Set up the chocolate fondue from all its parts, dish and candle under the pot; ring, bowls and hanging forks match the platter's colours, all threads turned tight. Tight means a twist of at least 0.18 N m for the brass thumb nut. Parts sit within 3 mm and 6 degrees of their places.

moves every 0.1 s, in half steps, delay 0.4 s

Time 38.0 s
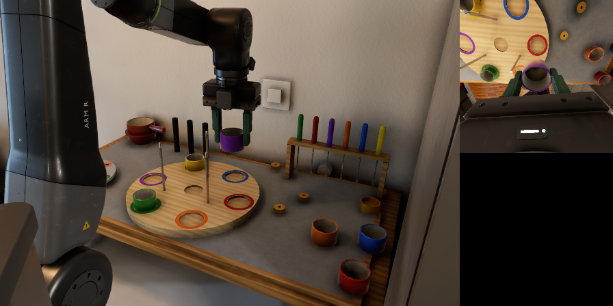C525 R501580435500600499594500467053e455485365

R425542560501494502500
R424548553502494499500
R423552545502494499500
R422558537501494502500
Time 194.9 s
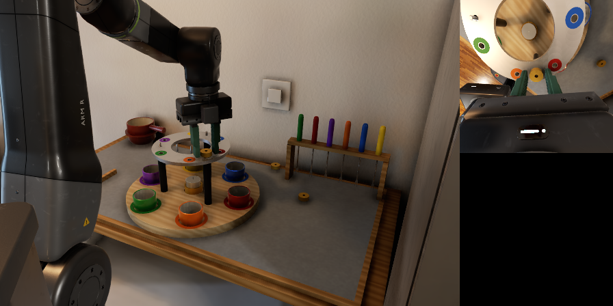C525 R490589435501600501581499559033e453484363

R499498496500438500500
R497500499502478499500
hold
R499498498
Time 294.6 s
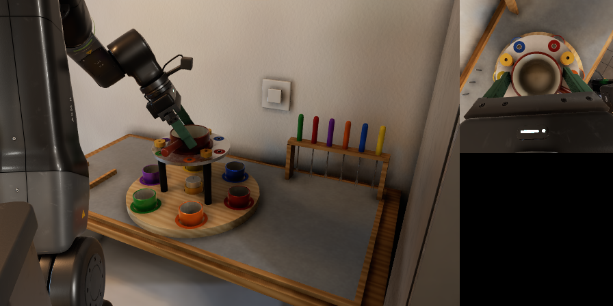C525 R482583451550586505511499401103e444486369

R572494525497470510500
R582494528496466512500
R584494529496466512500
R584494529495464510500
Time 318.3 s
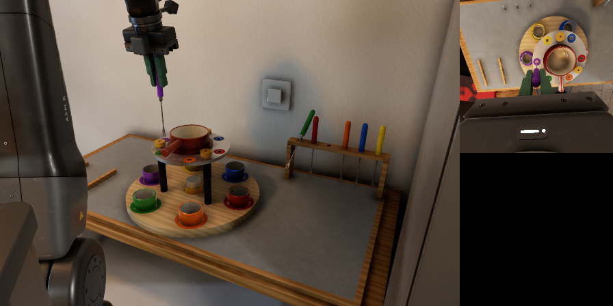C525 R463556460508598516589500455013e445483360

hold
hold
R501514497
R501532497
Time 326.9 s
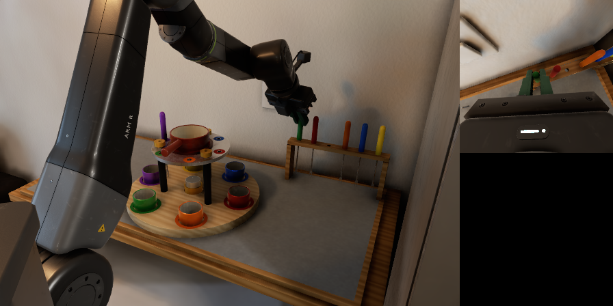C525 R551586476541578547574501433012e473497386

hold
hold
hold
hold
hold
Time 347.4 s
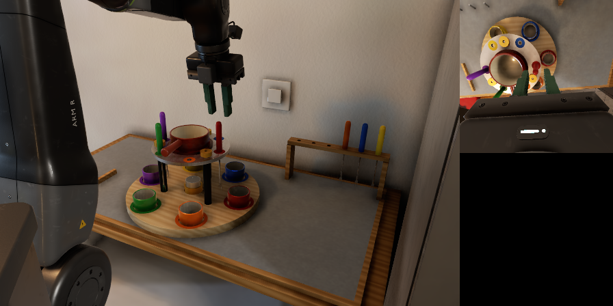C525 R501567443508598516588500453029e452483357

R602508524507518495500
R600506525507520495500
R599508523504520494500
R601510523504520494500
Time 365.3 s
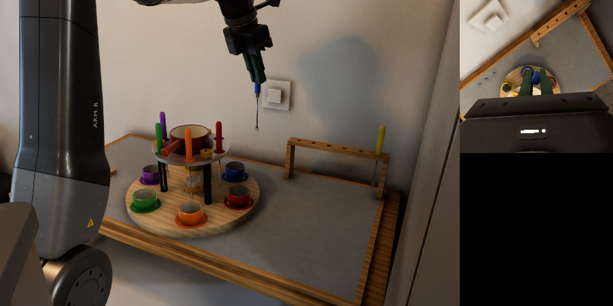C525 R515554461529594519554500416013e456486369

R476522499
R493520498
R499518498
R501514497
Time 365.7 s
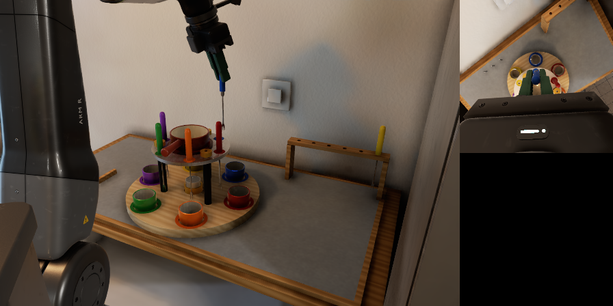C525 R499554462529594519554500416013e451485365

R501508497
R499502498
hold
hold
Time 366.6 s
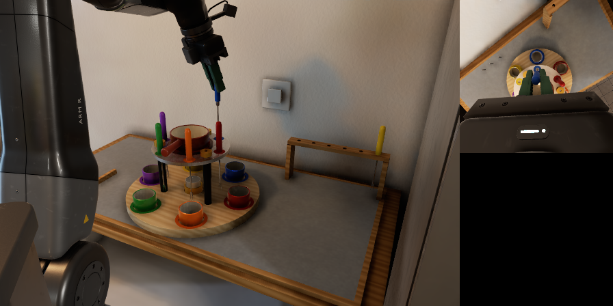C525 R497560462528594519554500416013e450485366

R497572499
R497550499
R499528496
R499512496
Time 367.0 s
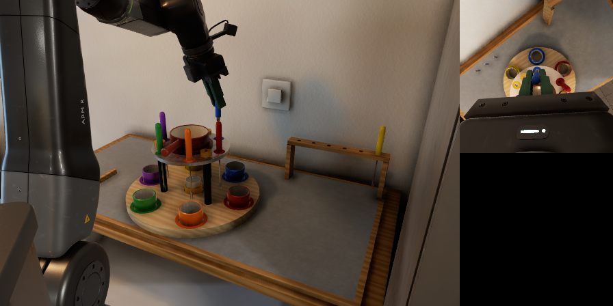C525 R498572462528594518554500416013e451486369

hold
hold
R499500498500500500510
hold
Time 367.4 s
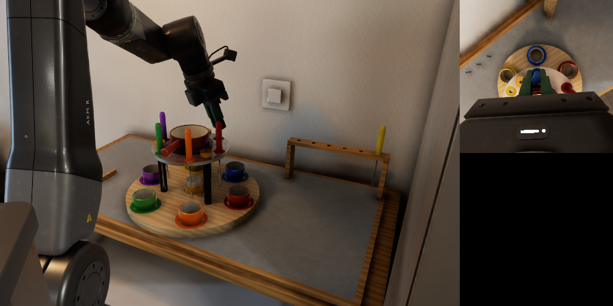C525 R497584462529594519554500416013e452488374

hold
hold
hold
hold
hold
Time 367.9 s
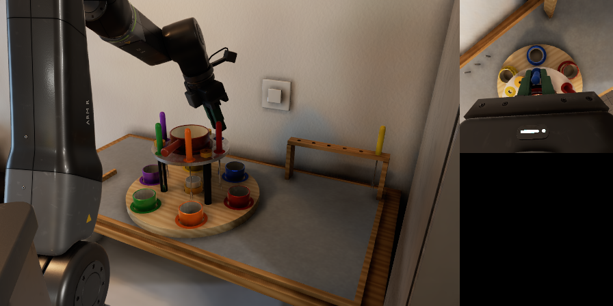C525 R497584462529594519554500416023e452488374

hold
R499482498500500500506
R499460498
R499436496
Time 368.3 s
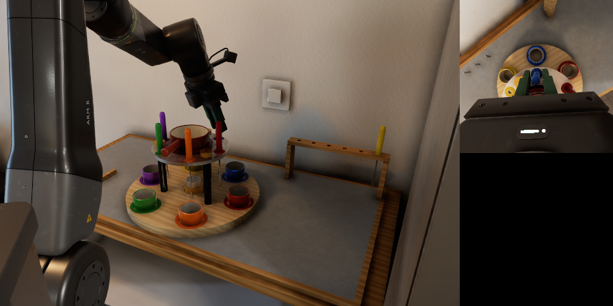C525 R498584462529594519554500416023e452488374

R499424498
R503438497
R512464497501498497500
R541484495501494497500
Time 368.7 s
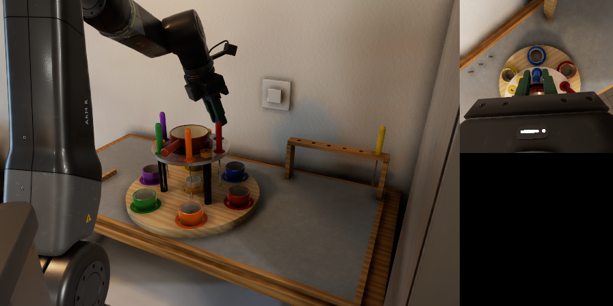C525 R498576462528594519554500416023e451486371

R570494492501490497500
R593500489503486497500
R603504488505484496500
R604506487504484494500
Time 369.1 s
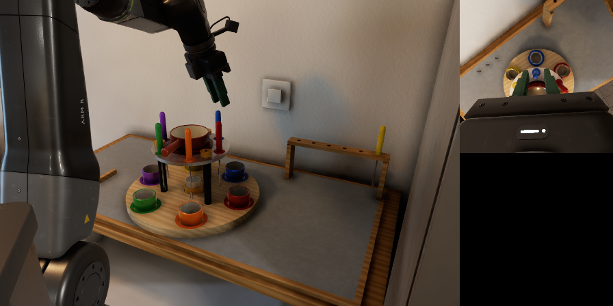C525 R502567461529594520556500417029e452486368

R605506489504484494500
R605506489504484494500
R607506488503484497500
R604506487503484497500
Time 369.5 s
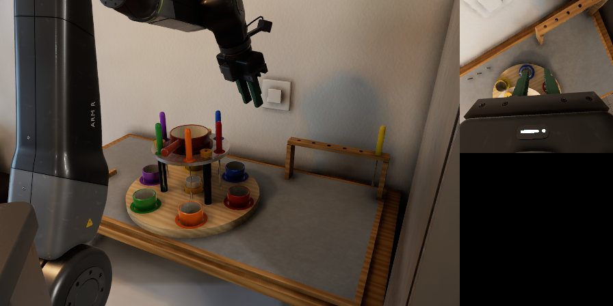C525 R521568460529592525564501423029e457486369

R605506489504484494500
R605506489504484494500
R603508488505484496500
R603508488505484496500
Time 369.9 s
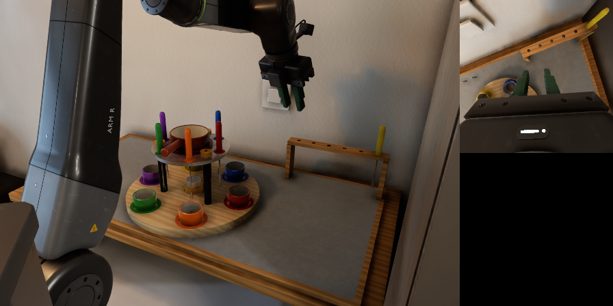C525 R548570457527591532575501433029e470491374

R603508488505484496500
R601508488505484496500
R594508489505484496500
R572506491504488499500
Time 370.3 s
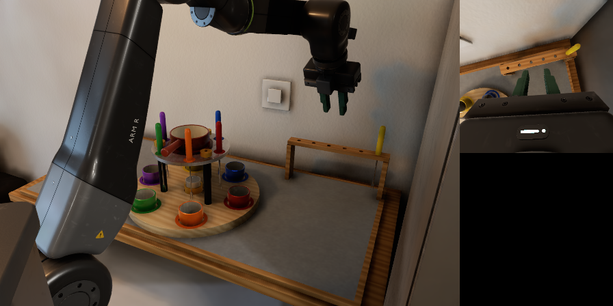C525 R569571455526589537582500442029e480495378

R545502493504494499500
R518500497
hold
hold
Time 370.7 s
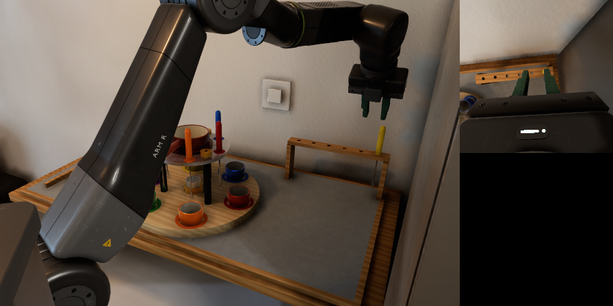C525 R591574453523587543588500453029e496504381

R497498499
hold
R497508499500498500500
R497524499
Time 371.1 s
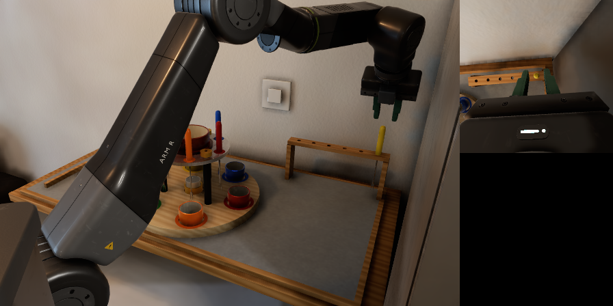C525 R595574453523586545589500454029e501508382

R499542498
R497556499
R497558499
R497548499
R497530499
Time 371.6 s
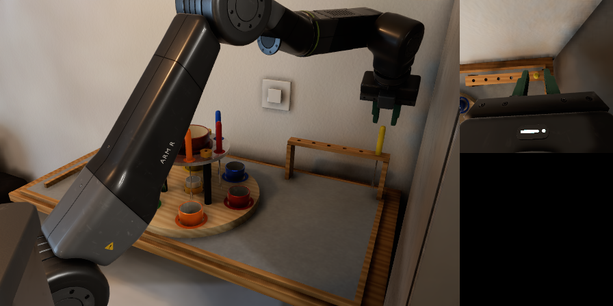C525 R595580453522587545589500455029e502509382

R497510499
R497500499
hold
hold
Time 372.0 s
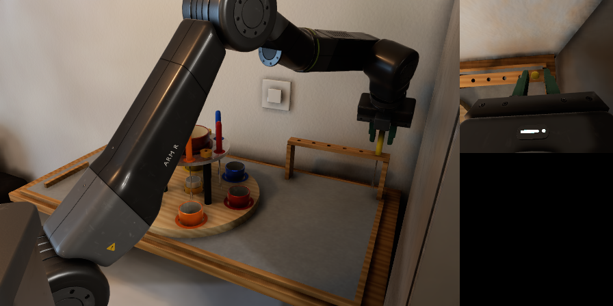C525 R595590453522587545589500455029e503510384

hold
R499498498500500500479
hold
hold
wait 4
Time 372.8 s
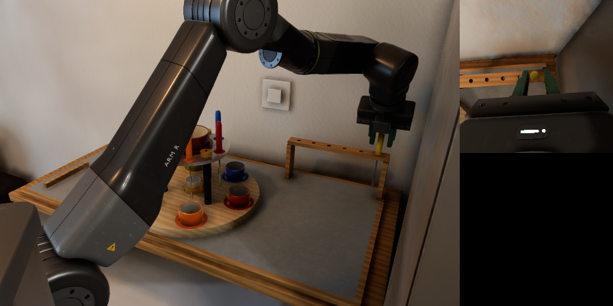C525 R595591453522587545589500455019e504511384

R497498499499500498504
hold
hold
hold
hold
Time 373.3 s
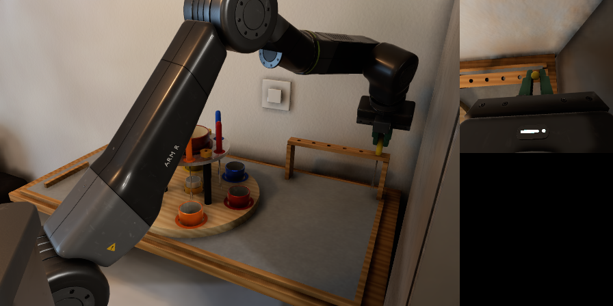C525 R595591453523587545589500455013e504511384

hold
R499482498
R499462498
R499434496
R497412499
R497400499
R495398498
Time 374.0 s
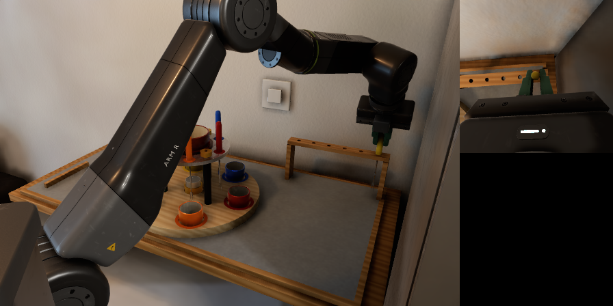C525 R595588453523587545589500455013e503510383

R483408500
R465422505
R439438509
R414454512
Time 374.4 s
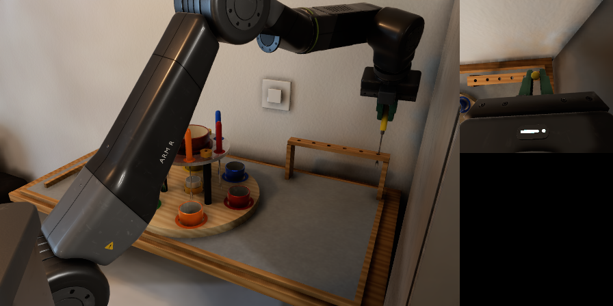C525 R595569453523587544589500455013e500507381

R402464513
R400470513
R400474513
R399476516501500502500
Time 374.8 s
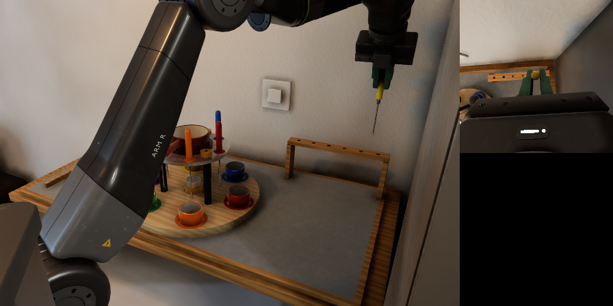C525 R585553454523586545589500455013e490500378

R398478514
R398478514
R398478514
R398480514
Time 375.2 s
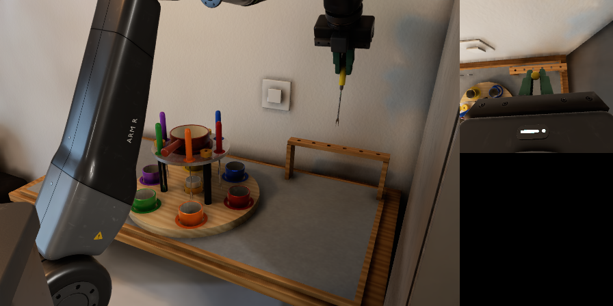C525 R566547457523586545589499455013e479493374

R398480514
R398480514
R398480514
R398482514
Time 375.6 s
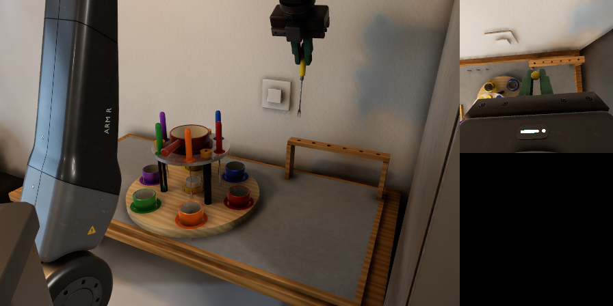C525 R543543461523586545589500455013e466487368

R396488515
R396494515
R398504514
R400516513
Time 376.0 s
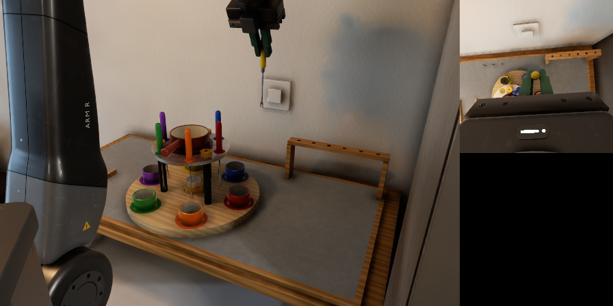C525 R521539464523586545589500455013e456484361

R408536512
R421552512
R445564509
R469568504
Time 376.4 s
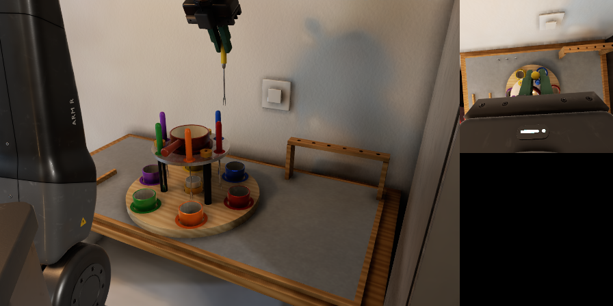C525 R495538468523586545589500454013e448483356

R488552498
R497532497
R499520498
R499514498
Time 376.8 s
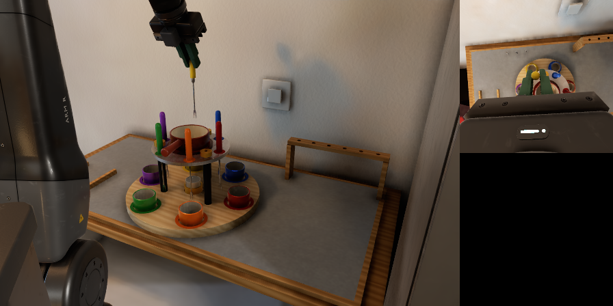C525 R481549471523587545589500455013e447483356

R499506498
hold
hold
hold
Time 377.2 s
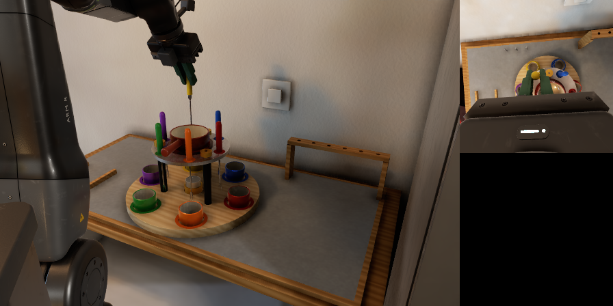C525 R479558471522587545589500455013e446483358

hold
R500498500
R502498499
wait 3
R499514498
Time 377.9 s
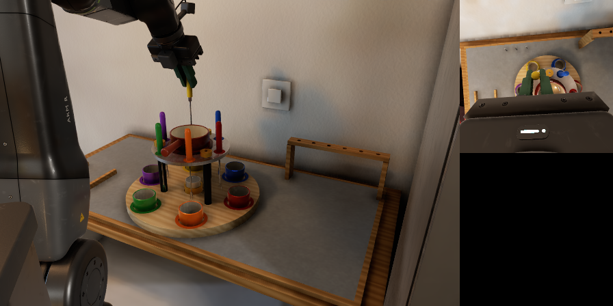C525 R480559471522587545589500455013e446483358

R499534498
R499560498
R499578498
R499582498
R499572498
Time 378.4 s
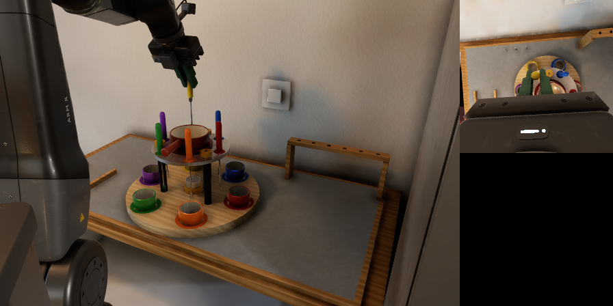C525 R480560471522587545589500455013e447483359

R499552498
R499528498
R499512498
hold
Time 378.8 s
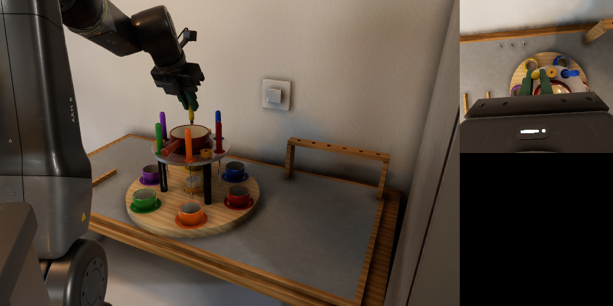C525 R480576471523587545589500455013e447484364

hold
R499500498500500500510
hold
hold
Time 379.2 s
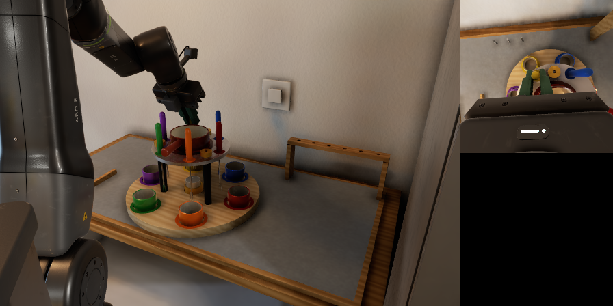C525 R480583471523586545589500455013e447486368

hold
hold
hold
hold
hold
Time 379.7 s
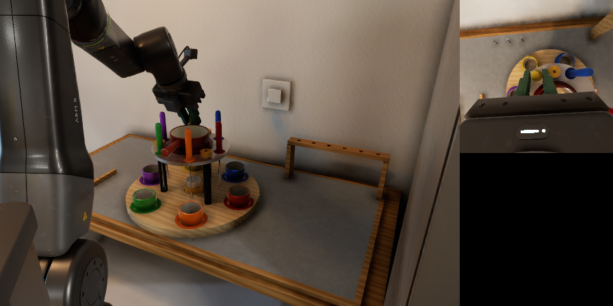C525 R480584471523586545589500455023e447486368

R499482498500500500538
R499462498
R499434496
R499416496498500501500
R499422492491500504500
R502442484478500511500
R503456469457502521500
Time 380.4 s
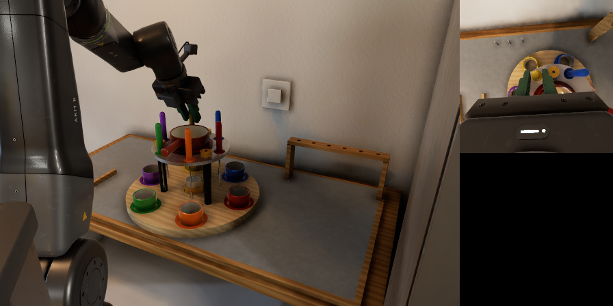C525 R480580471523586545589500455029e447485366

R502462456441502530500
R500470461448500527500
R500480472464498518500
R500490483482500509500
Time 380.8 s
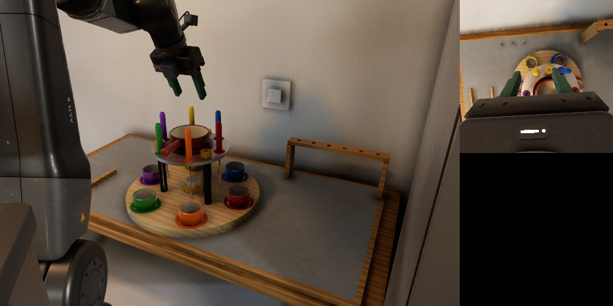C525 R480563468517593534589500455061e448484364

hold
hold
hold
hold
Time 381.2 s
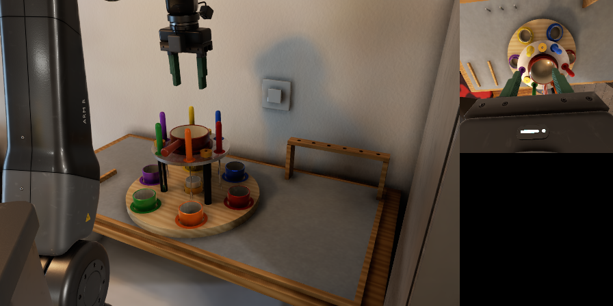C525 R480557462501600503589500455061e450487372

hold
hold
hold
hold
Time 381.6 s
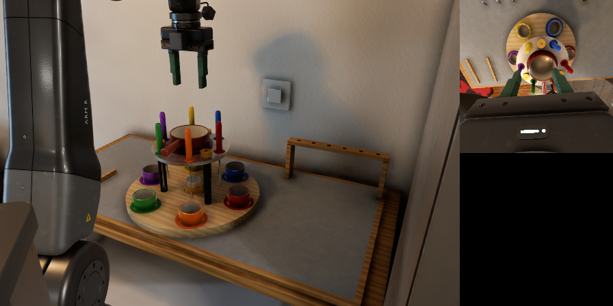C525 R480557461500600500589500454061e451487373

hold
hold
hold
hold
